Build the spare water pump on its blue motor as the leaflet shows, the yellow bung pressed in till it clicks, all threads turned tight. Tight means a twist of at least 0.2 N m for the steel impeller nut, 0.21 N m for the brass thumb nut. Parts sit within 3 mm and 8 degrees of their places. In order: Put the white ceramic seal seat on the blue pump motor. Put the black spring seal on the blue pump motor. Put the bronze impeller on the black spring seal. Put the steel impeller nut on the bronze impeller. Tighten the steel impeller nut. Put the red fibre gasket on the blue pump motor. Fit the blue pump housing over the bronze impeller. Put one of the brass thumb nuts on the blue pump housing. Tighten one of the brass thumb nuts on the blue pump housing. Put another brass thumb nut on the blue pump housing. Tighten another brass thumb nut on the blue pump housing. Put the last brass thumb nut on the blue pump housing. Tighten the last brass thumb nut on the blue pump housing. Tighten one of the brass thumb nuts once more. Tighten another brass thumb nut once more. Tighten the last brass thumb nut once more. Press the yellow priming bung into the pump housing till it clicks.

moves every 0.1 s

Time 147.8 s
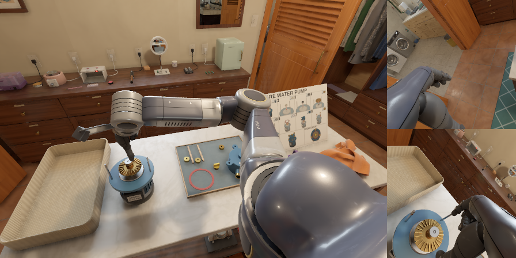C539 R443606353500600501439500579047t516506621i515591626m506544574r490540566l478539559e533569356 L357587225500600500589500455096t515512623i521394624m504394625r487393622l472396602e403572151 E457540

R520502501499466500500t500512484i499491489e539503494
R520502501499465500500t500510487i500488482e537506492
R520502500499465500500t500507493i501490485e530509490
R519502501499466500500t500503498i502491493e525509490
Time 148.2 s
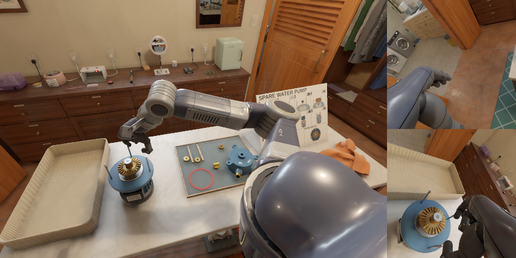C539 R451606352500600500408500538027t516518607i516577608m506544574r490540566l478539559e551575352 L356587225499600500589501455096t515512623i521394624m504394625r487393622l472396602e403573151 E457540

R518502501500468500500t501505499i501497498
R515502501500473500500t500502500
R511501502500480500500t500503499i500498499
R505502503500489499500t500501500i500497500
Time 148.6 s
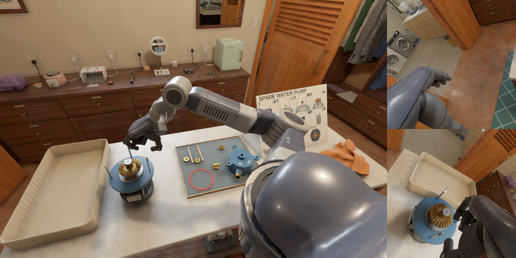C539 R457606352500600500400500504022t516522606i517573607m506544574r490540566l478539559e557580348 L356587225499600500589501455096t515512623i521394624m504394625r487393622l472396602e403573151 E457540

R501502502
Rt501505499i501494499m500500497r500500498l501500498
Rt500501500i500498500m501500500r501500500l501500500
Ri500501501m500500501r500500501
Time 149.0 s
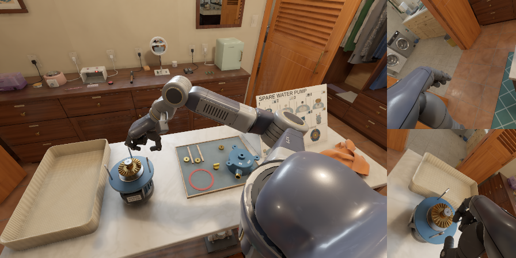C539 R457606352500600500400500502017t517524606i517569607m507544573r490540565l479539559e557580348 L356588225499600500589501455096t515512623i521394624m504394625r487393622l472396602e403573151 E457540

Rt500498501
R500502503
Ri500501500
R500501503
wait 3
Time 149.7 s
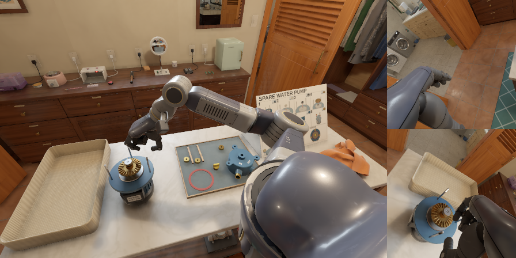C539 R458606352501600500400501503020t517523607i517571608m506544574r490540566l479539559e557580348 L356587225499600500589501455096t515512623i521394624m504394625r487393622l472396602e403573151 E457540

B498497500
B493488500
B487477500
B480466500
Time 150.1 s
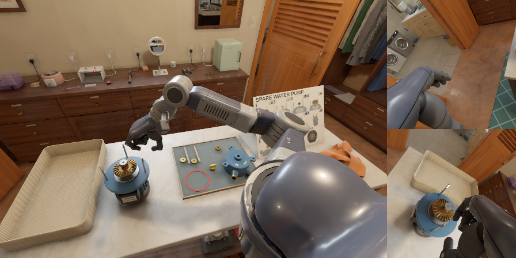C539 R459606353501600500400501503020t517523607i517571608m506544574r490540566l479539559e558581348 L358588225500600500589500455096t515512623i521394624m504394625r487393622l472396602e403573152 E457540

B475457500
B472451500
R501502503 B470448501
B469447501
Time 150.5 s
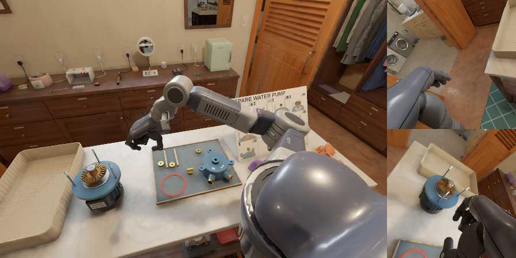C539 R458606352500600500400500503020t517523607i517571608m506544574r490540566l479539559e554581347 L357587225499600500589501455096t515512623i521394624m504394625r487393622l472396602e399573150 E457540

B471449501
B474453500
B477460500
B482470500
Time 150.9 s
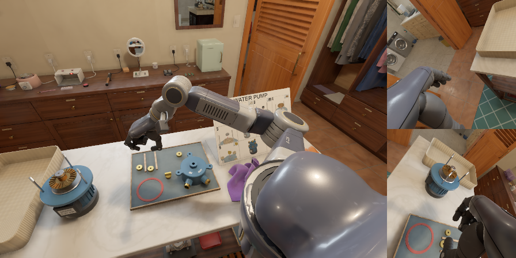C540 R457606352500600500400500503020t517523607i517571608m506544574r490540566l479539559e553580347 L356587224499600500589501455096t515512623i521394624m504394625r487393622l472396602e399573151 E457540

B489480501
B495491500
hold
hold
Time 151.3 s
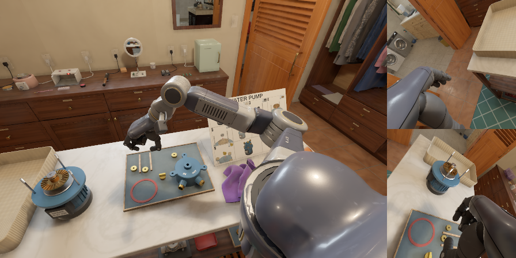C539 R457606352501600500400501503020t517523607i517571608m506544574r490540566l479539559e556580348 L356588224500600500589500455096t515512623i521394624m504394625r487393622l472396602e403573151 E457540

R500501502
hold
hold
hold
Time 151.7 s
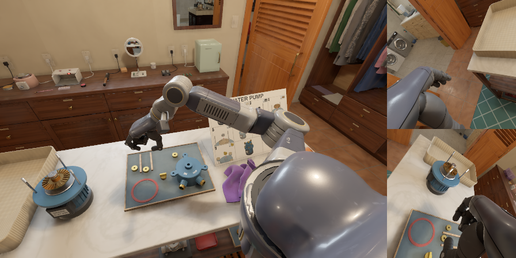C539 R458606352500600500400500503020t517523607i517571608m506544574r490540566l479539559e557581348 L357587225499600500589501455096t515512623i521394624m504394625r487393622l472396602e402573151 E457540

hold
hold
hold
R501515502 L501501502
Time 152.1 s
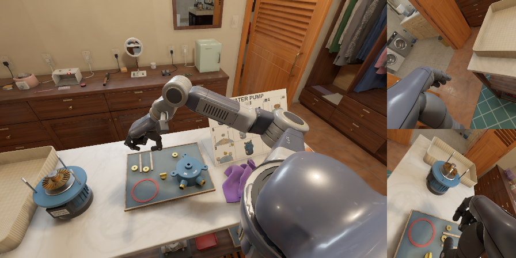C539 R458607352501600500400501503020t517523607i517571608m506544574r490540566l479539559e557581348 L356588225500600500589500455096t515512623i521394624m504394625r487393622l472396602e403573151 E457540

R502530502
R501543503e504516494 L501500503
R500551503e504519492
R499555503e503522490
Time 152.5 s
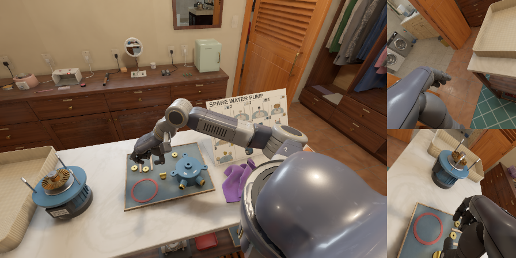C539 R458626352501600500400501503020t517523607i517571608m506544574r490540566l479539559e558590345 L357587225499600500589501455096t515512623i521394624m504394625r487393622l472396602e403573151 E457540

R499556502e502524488
R500551502e502521489
R500544502e502517490
R500534502e501511493
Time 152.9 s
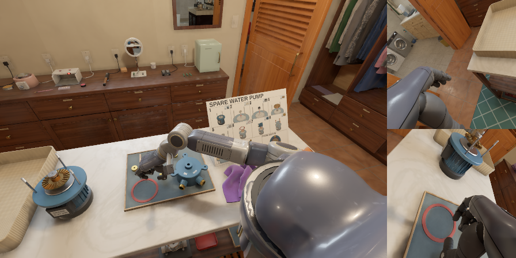C539 R458647352500600500400501503020t517523607i517571608m506544574r490540566l479539559e559600339 L357587225499600500589501455096t515512623i521394624m504394625r487393622l472396602e403573151 E457540

R500525502e501507495
R500514502e501503497
R500505502500500501500e502499499
hold
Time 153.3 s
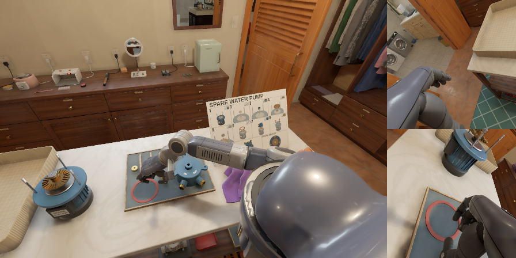C539 R458651352500600500400500503020t517523607i517571608m506544574r490540566l479539559e559603338 L357588225499600500589501455096t515512623i521394624m504394625r487393622l472396602e403573151 E457540

R500502502
hold
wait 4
R500512503
R501521505500499499500
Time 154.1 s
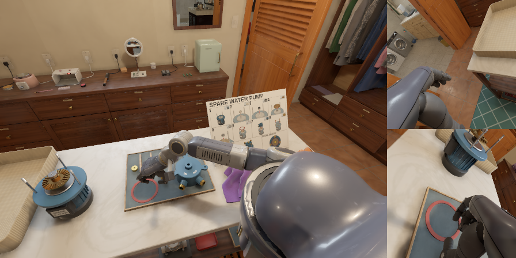C539 R458653352500600500400500503020t517523607i517571608m506544574r490540566l479539559e559604337 L357587225499600500589501455096t515512623i521394624m504394625r487393622l472396602e403573151 E457540

R502523505
R501519505
R501515504
R501512503
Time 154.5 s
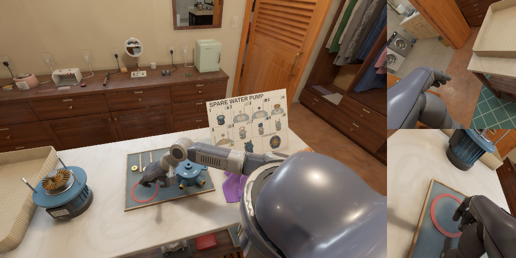C539 R458660353500600500400500502020t517523607i517571608m506544574r490540566l479539559e558607335 L357587225499600500589501455096t515512623i521394624m504394625r487393622l472396602e403573151 E457540

R500511502
R500510502
R500510503
R500510503
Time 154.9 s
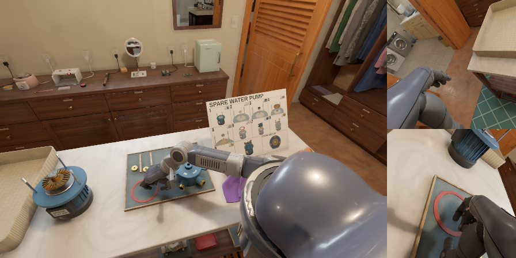C539 R458664353500600500400500502020t517523607i517571608m506544574r490540566l479539559e558608334 L357587225499600500589501455096t515512623i521394624m504394625r487393622l472396602e403573151 E457540

R500507502
R500504502
hold
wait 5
Rt501505500i501495500
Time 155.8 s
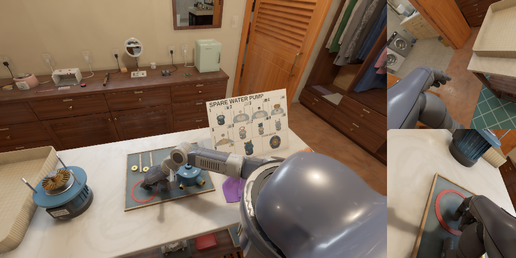C539 R458665353500600500400500502020t517523607i517571608m506544574r490540566l479539559e557609334 L357587225499600500589501455096t515512623i521394624m504394625r487393622l472396602e403573151 E457540

hold
Ri500495500
Ri500495500
Rt500501500i500495500
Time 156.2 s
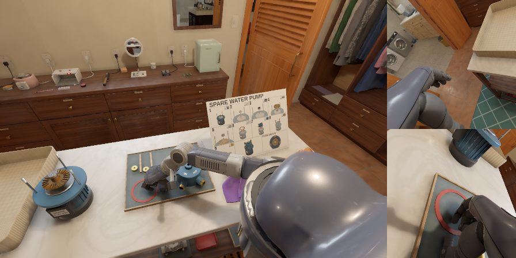C539 R458665353500600500400500502011t518528607i518564608m506544574r490540566l479539559e557609334 L357587225499600500589501455096t515512623i521394624m504394625r487393622l472396602e403573151 E457540

Rt500502500i501495500
Rt500503500i501495500
Rt500504500i501495500
Rt500504500i500495500
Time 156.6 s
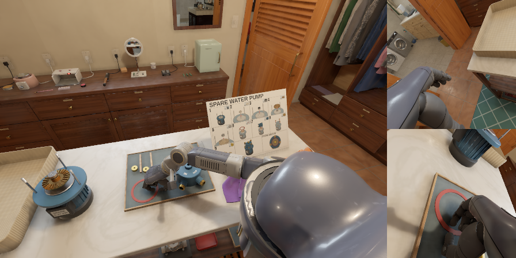C539 R458665353500600500400500502005t518531607i519558608m506544574r490540566l479539559e557609334 L357587225499600500589501455096t515512623i521394624m504394625r487393622l472396602e403573151 E457540

Rt500504500i500495500
Rt500503500i500495500
Rt500503499i501495499
Rt500503499
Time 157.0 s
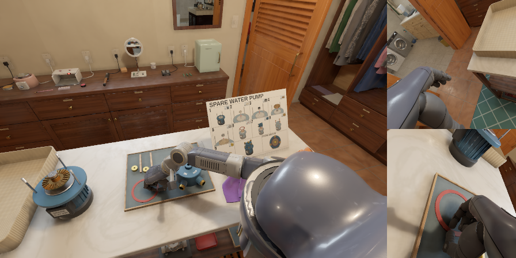C539 R458665353500600500400500502000t518535607i519554609m506544574r490540566l479539559e557609334 L357587225499600500589501455096t515512623i521394624m504394625r487393622l472396602e403573151 E457540

R500503502t500500499i500498499
Rt500502498i500496498m500500499r500500498l500500499
Rt501505497i501494496m500500497r500500497l500500497
Rt501506497m500500497r500500497
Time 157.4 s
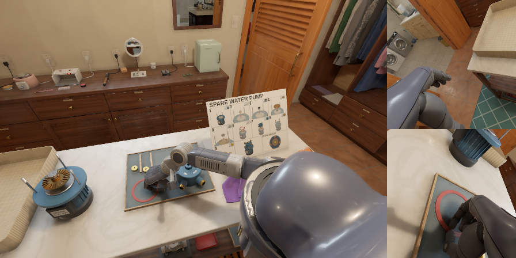C539 R458665353500600500400500502000t518534606i519553608m506544572r490540564l479540557e557609334 L357587225499600500589501455096t515512623i521394624m504394625r487393622l472396602e403573151 E457540

Rt501507497i502493496m500500497r500500497l501500497
Rm500500497r500500497
Ri501493496m500500497r500500497l501501498
Rm500500497r500500497l500500498
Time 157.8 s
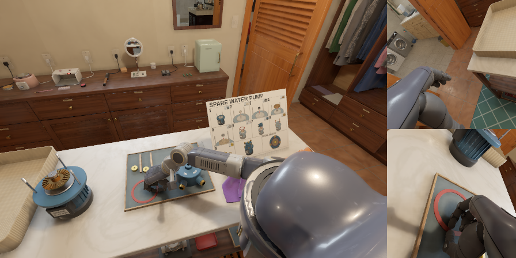C539 R458665353500600500400500502000t518535607i520553608m506544568r490540560l479540554e557609334 L357587225499600500589501455096t515512623i521394624m504394625r487393622l472396602e403573151 E457540

R500501503t500504498i499496497m500500497l500500498
R500498503t500503498i500496498r500501498l500501498
R500493502m500501499l500501499
R500489502r500502500l500501500
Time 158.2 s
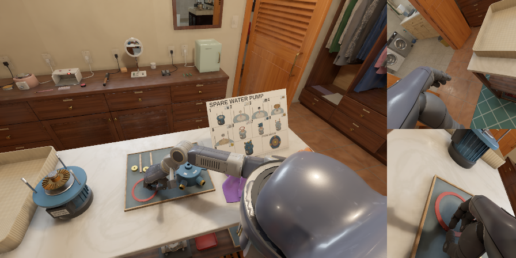C539 R458663353500600500400500502000t518535606i519553609m506544566r490541558l479541552e558608334 L357587225499600500589501455096t515512623i521394624m504394625r487393622l472396602e403573151 E457540

R500486503l500500501
R500482503
R500482502t501504499
R500483502
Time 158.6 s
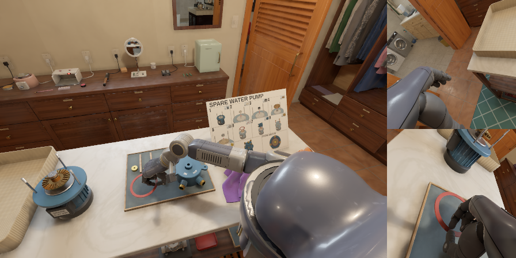C539 R458654353500600500400500502000t518535606i519553609m506545566r490542559l478541553e558605336 L357587225499600500589501455096t515512623i521394624m504394625r487393622l472396602e403573151 E457540

R500489503i501495497
R500496502r499500499l500500499e502492504
Rm500500499
Rt500504498
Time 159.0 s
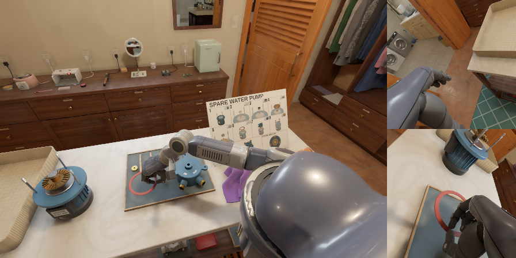C539 R459652353500600500400500502000t518535607i520553609m506545565r490542558l478541553e559603337 L357587225499600500589501455096t515512623i521394624m504394625r487393622l472396602e403573151 E457540

Rr500501499
R498502508i500495496m500500499
R497502518t501505497r500501499l500501499
R496502526m500500499
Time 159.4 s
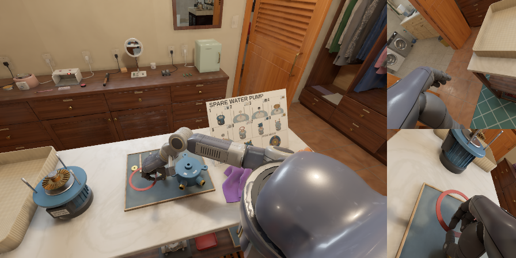C539 R458652358500600500400500502000t518534607i519553608m506545564r490543557l478541552e557603338 L357587225499600500589501455096t515512623i521394624m504394625r487393622l472396602e403573152 E457540

R495503529r500500499
R494503530
R495502530t501506497i501494496m500500499
R495502529t501507497i501493496
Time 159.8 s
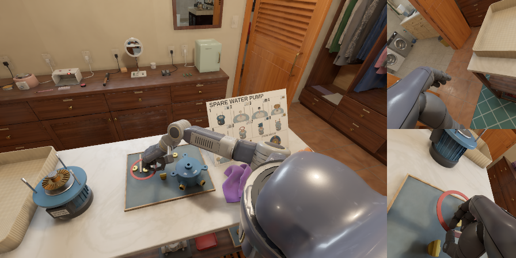C539 R455652370501600500400501502000t518534607i519553608m506545563r490543557l478542551e552602342 L357588225499600500589501455096t515512623i521394624m504394625r487393622l472396602e403573151 E457540

R495502530e490490510
R495502530e490489510
R494502530
R494503529
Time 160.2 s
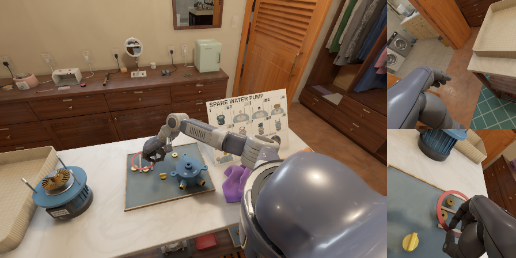C539 R453652381500600500400500502000t518534607i519553608m506545563r490543557l478542551e545599345 L357587225499600500589501455096t515512623i521394624m504394625r487393622l472396602e403573151 E457540

R495505528
R496509524
R497513518
R498517511
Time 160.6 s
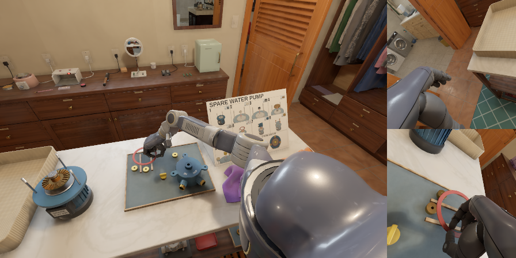C539 R452656389500600500400500502000t518534607i519553608m506545563r490543557l478542551e537599347 L357587225499600500589501455096t515512623i521394624m504394625r487393622l472396602e403573151 E457540

R499518506
R499517504
R500514504
R500511504
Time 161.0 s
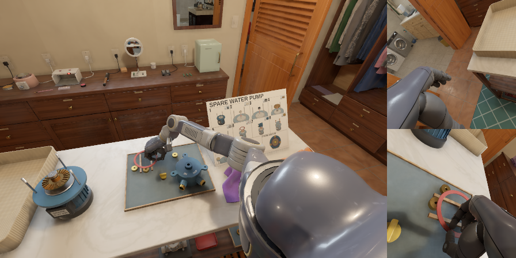C539 R452661390500600500400500502000t518534607i519553608m506545563r490543557l478542551e535602346 L357587225499600500589501455096t515512623i521394624m504394625r487393622l472396602e403573151 E457540

R499509504
R499508503t501504498i501496498
Rt500500499i500500501
Rt500498500i500502500
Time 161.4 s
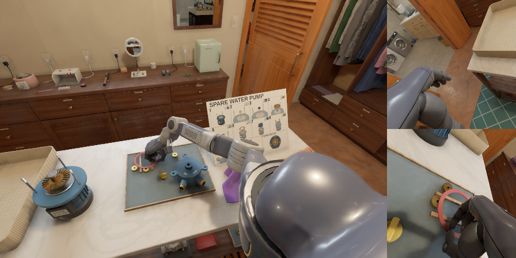C539 R452663389500600500400500502000t518534607i519553609m506545563r490543557l478542551e535603345 L357587225499600500589501455096t515512623i521394624m504394625r487393622l472396602e403573151 E457540

Rt500497500i500503500
Rt500496500i499505499
Rt499493501i498511500m500499503r500499502l500500501
Rt499489500i498516499m500499506r500498504l501497503
